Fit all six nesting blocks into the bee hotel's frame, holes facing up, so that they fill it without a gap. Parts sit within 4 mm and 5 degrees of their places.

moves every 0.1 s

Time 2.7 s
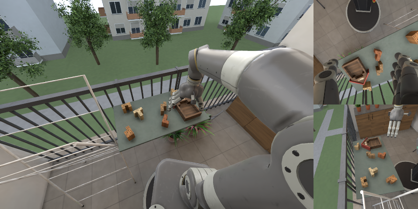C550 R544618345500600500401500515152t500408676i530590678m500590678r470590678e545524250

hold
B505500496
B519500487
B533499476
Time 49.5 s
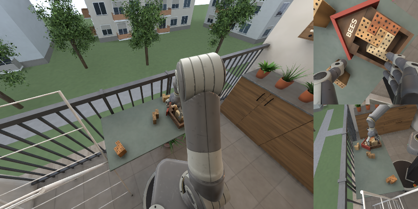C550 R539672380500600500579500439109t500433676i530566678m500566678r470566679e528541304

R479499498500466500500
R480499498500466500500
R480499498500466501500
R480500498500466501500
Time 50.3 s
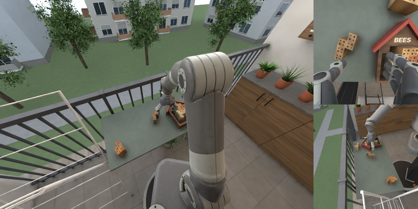C550 R520671378500600500588499547111t500432676i530566678m500566678r470566678e530539303

R480500498500467500500
R480500498500467500500
R481501499500466501500
R481501499499466501500
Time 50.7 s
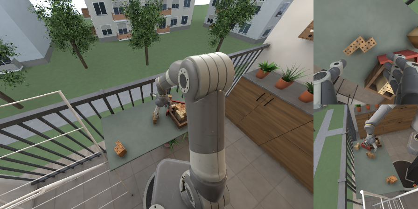C550 R511671378500600500552500586111t500432676i530566678m500566678r470566678e530539303

R480503498499466500500
R480504498500466500500
R479506498500467500500
R478508498500471500500
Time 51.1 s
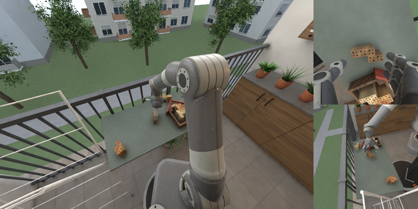C550 R501674377500600500502500600111t500432676i530566678m500566678r470566678e530541306

R481509498500481500500
R486507498500491501500
R493504499
hold
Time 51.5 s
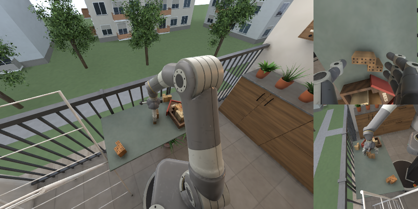C550 R496676376500600500488500599111t500432676i530566678m500566678r470566678e529543308

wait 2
Ri500487501m500490501r500506500
hold
Ri500487501m500490500r500506500
Ri500487500r500506500
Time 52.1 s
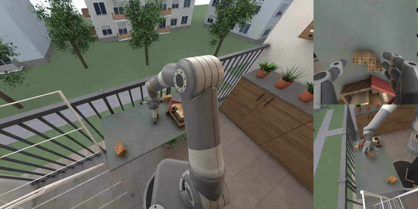C550 R496676376500600500489500599102t500432676i530555679m500557679r470572679e529543308

Ri500488500r500505500
Ri500489500r500505500
Ri500490500m500499500r500505500
Ri500490500r500505500
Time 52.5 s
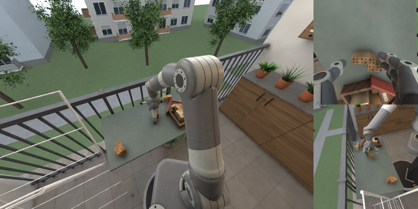C550 R496676376500600500489500599100t500432676i530543679m500555678r470577679e529543308

Ri500491500r500504500
Ri500491500
Ri500491500
Ri500491500
